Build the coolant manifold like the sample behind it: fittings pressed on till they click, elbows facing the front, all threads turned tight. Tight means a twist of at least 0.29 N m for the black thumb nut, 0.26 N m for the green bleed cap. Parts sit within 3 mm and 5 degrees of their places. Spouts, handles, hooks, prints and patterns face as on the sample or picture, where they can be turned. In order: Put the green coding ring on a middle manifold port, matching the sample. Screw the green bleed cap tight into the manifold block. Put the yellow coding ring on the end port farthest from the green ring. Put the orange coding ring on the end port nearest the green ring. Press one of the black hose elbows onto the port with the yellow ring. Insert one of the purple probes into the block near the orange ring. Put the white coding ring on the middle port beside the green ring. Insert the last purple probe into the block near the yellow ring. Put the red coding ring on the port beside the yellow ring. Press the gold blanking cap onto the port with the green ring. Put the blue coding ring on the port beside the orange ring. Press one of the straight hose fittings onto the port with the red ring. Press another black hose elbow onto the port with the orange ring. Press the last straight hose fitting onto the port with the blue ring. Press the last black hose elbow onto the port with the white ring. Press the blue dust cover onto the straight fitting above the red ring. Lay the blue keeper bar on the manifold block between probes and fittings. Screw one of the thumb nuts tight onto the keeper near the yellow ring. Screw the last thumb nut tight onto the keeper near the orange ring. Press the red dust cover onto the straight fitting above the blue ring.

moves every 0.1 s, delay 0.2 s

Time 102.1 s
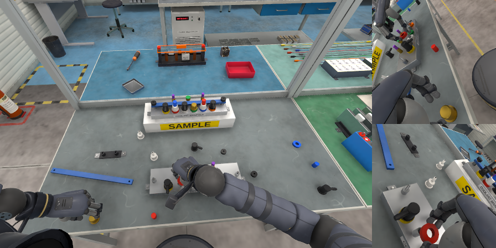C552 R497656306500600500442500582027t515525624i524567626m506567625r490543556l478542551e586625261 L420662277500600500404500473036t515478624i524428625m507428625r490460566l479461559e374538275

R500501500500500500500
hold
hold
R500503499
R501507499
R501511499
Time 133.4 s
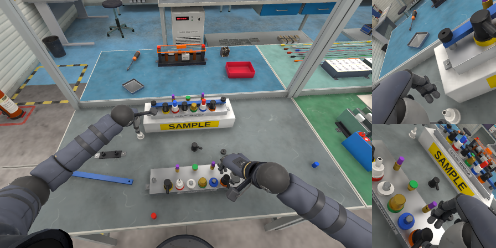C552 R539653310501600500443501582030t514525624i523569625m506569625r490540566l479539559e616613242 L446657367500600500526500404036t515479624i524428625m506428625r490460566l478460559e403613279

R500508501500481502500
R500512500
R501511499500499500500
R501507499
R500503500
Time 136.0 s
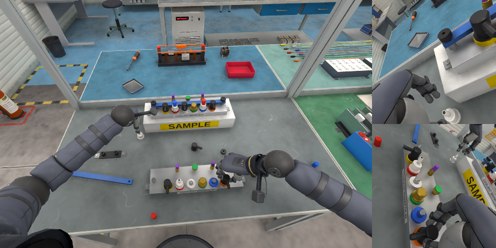C552 R539658310500600500413500550017t515530624i524562625m506562625r490541558l479540553e622604249 L446657367500600500526500404036t515479624i523428625m506428625r490460566l478460559e403613279

R500508500500503500500
R500513499t503531487i497484493m500486493r499501499l500501499
R500518499t504534485i497482493m499484493r500501499
R501520499m499484493r500502499
Ri497484494
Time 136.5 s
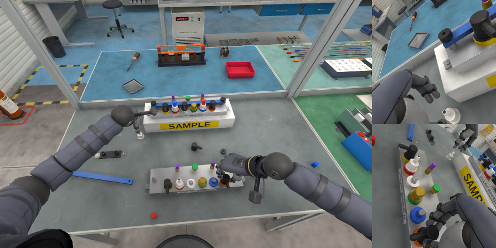C552 R539659311500600501416499554017t515529624i524561625m506561624r490542556l478542551e621605249 L446657368500600500526500404036t515479624i524428625m506428625r490460566l478460559e403613280

Rr500501500
hold
hold
R501513500
R501507500
R501502500
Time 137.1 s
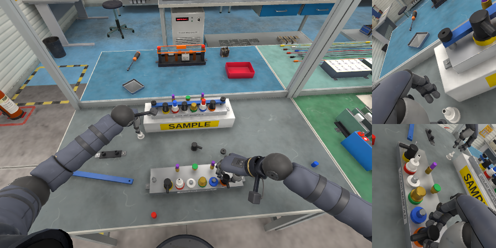C552 R539659311500600501416499554016t514529623i524560624m505560624r490543556l478542551e621605249 L446657368500600500526500404036t515479624i524428625m506428625r490460566l478460559e403613280

R501498500
R501497500
hold
R500498500
hold
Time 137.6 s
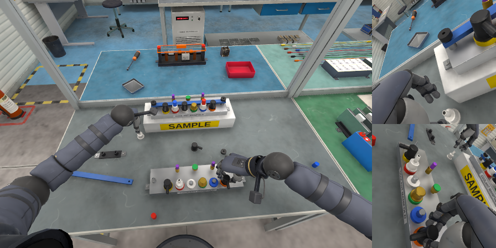C552 R539658310500600500416500554017t515530624i524561625m505561625r490543556l478542551e621604248 L446657367500600500526500404036t515479624i524428625m506428625r490460566l478460559e403613279

hold
hold
R500497500
R500496500
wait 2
L500507499
L500514498
L500517498
L499517499
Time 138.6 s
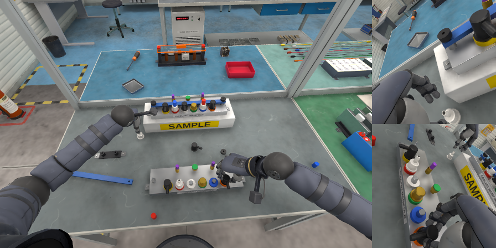C552 R539658310500600500416500554017t515530624i525562625m505561625r490543556l478542551e621604248 L446659367500600500527500404036t515479624i524428625m506428625r490460566l478460559e404614278

L499517500
L500516500
L500515499
L500513499
Rt504533486i496482493m500483491 L500508499
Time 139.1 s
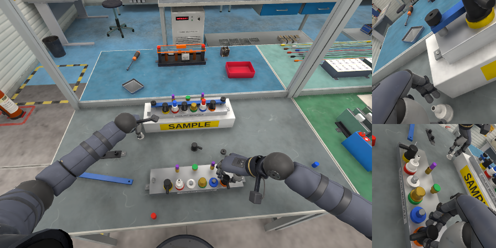C552 R539658310500600500416500554017t515530624i525562625m505561625r490543556l478542551e621604248 L446668367500600500526500404036t515479624i524428625m506428625r490460566l478460559e406616276

hold
hold
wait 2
Rt503526491i498486495m500487494 Lt500496500i500504500m500504500
Rt501509498i499495499m500495498 Lt500495500m500505500
Rt500499500i500501500m500501500 Lt500495500i500504500m500505500
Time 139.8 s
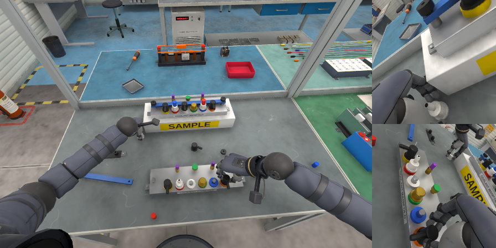C552 R539658310500600500416500554017t515530624i523562625m505561625r490543556l478542551e621604248 L446671367500600500526500404035t515478624i524428625m506428625r490460566l478460559e406617276

Rt500498500i500502500m500502500 Lt500495500i500504500m500505500
Rt500498499i500503499m500503499 Lt500496500i500504500m500505500
Rt500497499i500504499m500504499 Lt500496500i500504500m500505500
Rt500495500i500506500m500506500r500498503l501498502 Lt499500500i500505500m501500500
Rt500497501m501505501r500499503l500499503 Li500505500
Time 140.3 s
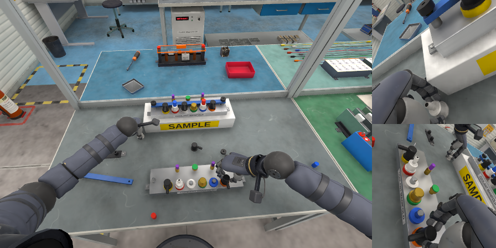C552 R539657310500600500416500554025t515526624i524565625m505565625r490543556l478542551e622604248 L446671367500600500526500404021t516472625i524435625m506436626r490460566l478460559e406617276

Rr500498506l501498506 Lt500493498i500502499m500504498
Rm501502500r500499504l500499503 Lt502479493i499507497m499510496r500499498l501500498
R500499500r500500502l501498503 L500498500t503477493m499511496r500500497
R501489500r500500502l501499503 L500488500t503476492i498510497m499512496r500500497l501500497
R505479500 L500475500t503476492i498512496m500512495r500500497
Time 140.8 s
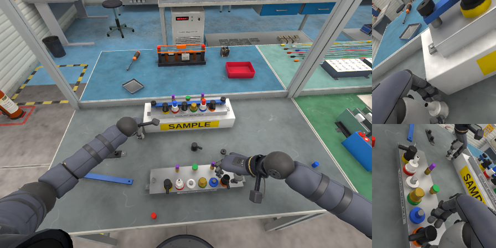C552 R539657310500600500416500554033t515523625i524570625m506570625r490541562l478539556e622604248 L446671367500600500526500404018t515469624i524437625m506437625r490460564l479460558e406617276

R519480503500502500500r500500502l500500502 L501462499m500513495r500500497l501500498
R532486506500506500500r500500502 L504454497t502477491r500500497l500500498e491488509
R535493507500511501500l500500501 L512453492t502475490i497514495m499514494r500500497l500500498e494489510
R533499506500516501500 L522458485499501500500t502472488i497515495m499515493l500500498
R537503507501518500500r500499501 L531471478499507500500t503469487i497517494m499517492r500499497l500499498
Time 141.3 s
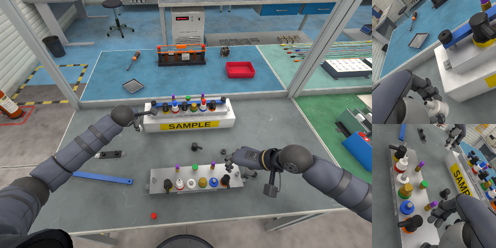C552 R551649313500600500421500562033t515523625i524570625m506571625r490541565l479539559e628596244 L448651365500600501527501404016t516468624i524437625m506437625r490460560l479460554e403612279

R544505508501518500500 L538484473500513500500t503469486l500499498
R549506509500519500500 L541496470500514500500
R551506510500519500500 L542504469500512500500t502472488i498516494m500515493r499499499l500499499
R551506510501518500500 L543507469500511500500t501479492i498513496m501512495l500499499
R551506510501518500500 L543508469499510500500e516511499
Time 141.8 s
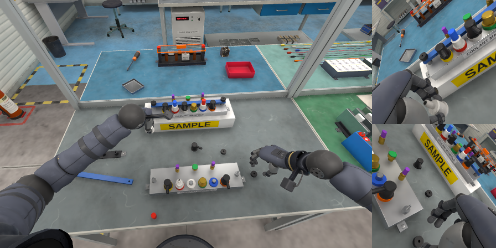C552 R572651317499600501445499583033t515523625i524570625m506571625r490540566l479539560e634589236 L466643353500600501509501400015t516468624i524437625m505438625r490459557l478459552e405614280

R551506510500519500500 L543508469499510500500r500499499e518510500
R552506510500519500500 L542507470500511499500t501476491e520511499
R551506511501518499500 L542507470500511499500r500498499e521512498
R551506510501518499500 L542507469500510500500m499513494e524511499
R550505510501518500500 L543507469500510500500
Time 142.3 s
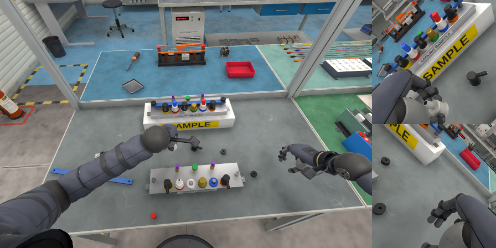C552 R604655324499600502480498598033t515523625i524570625m506571625r490540566l479539560e637581229 L492647334500600500487500401016t516469624i524437625m506437625r490458556l478458551e417621279

R548506509501518500500 L543507470499511500500
R542506508500519499500 L542508470499512500500
R535505507500518499500 L541508470500512499500
R530504506501515499500 L537508472500511499500e522506498
R527505505500511500500 L531508476500509500500e520504500
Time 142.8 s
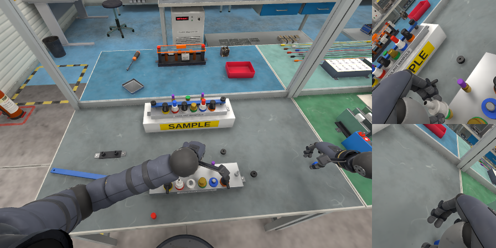C552 R628658329500600503515497599033t515523625i524570625m506571625r490540566l479539560e636583229 L516652318500600500466500406016t516469624i524437625m506438625r490457556l478458551e432627278

R523506505500505500500 L524508483500505500500
R520507505 L518508488
R512505503 L509505493
hold
hold
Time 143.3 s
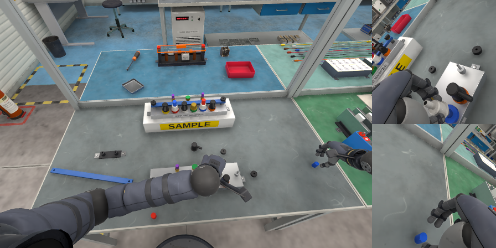C552 R640661331500600503525497597033t515523625i524570625m506571625r490540566l479539560e635585231 L528655309500600500458500409016t516469624i524437625m506438625r490457556l478458551e440629276

L499500500
L500500500
hold
R500501499
R500502499
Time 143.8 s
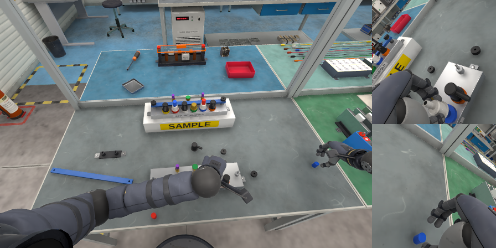C552 R640661331501600503525497597033t515523625i524570625m506571625r490540566l479539560e635585231 L528656309500600500458500409016t516469624i524437625m506438625r490457556l478458551e440629276

hold
hold
hold
L499503499503500500500t500477492i498514495
L498507499505500500500
L498510499
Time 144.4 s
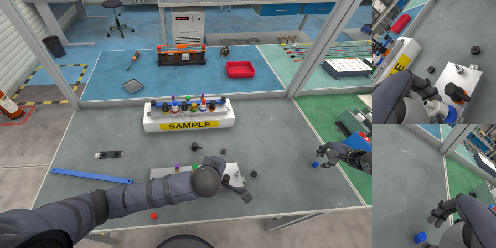C552 R640662331501600503525497597033t515523625i524570625m506571625r490540566l479539560e635585231 L528656309500600500458500409016t516469624i524437625m506438625r490457556l478458551e440629276

L499512499
L500513500t503476491i497512496
L499513500
L499512500
L499514500t503474490
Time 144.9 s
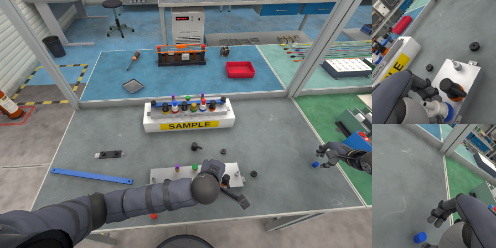C552 R640662331501600503525497597033t515523625i524570625m506571625r490540566l479539560e635585231 L528662309500600504458504409016t514469624i523438625m506438625r490457556l478458551e438630273

L499518500t504471489i498514495m500514494
L498521500t505467485m500515493
L498521500t505467486
hold
hold
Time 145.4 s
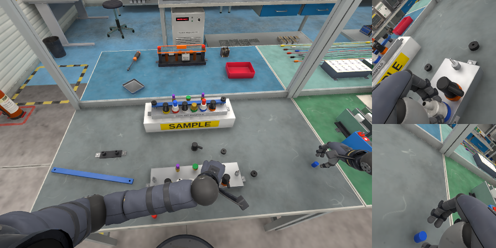C552 R640661332501600504525496597033t515523625i524570625m506571625r490540566l479539560e636586232 L529663310502600506458506409015t514469623i523439624m505438624r490457556l478458551e439630274

L498514500
L498508500e499499502
L499502500
L499498500
L499497500
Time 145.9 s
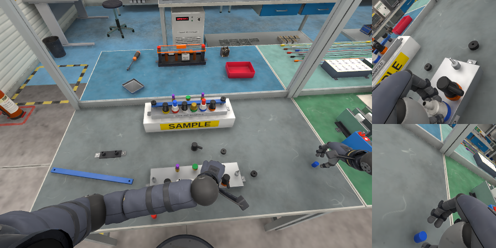C552 R640662331501600503525497597033t515523625i524570625m506571625r490540566l479539560e635586231 L528662309501600505458505409016t514469623i523438625m506438624r490457556l478458551e438630274

Lt504471488i498514495m500515494
Lt505469487m500516493
Lt505468486i498515494
Lt503475491i498512496m499513495
L500499500t501491498i499504499m499504499
Lt500501500i499499500m500499500
Lt500502500i500498500m500497500
Lt500502500i500497500m500496500
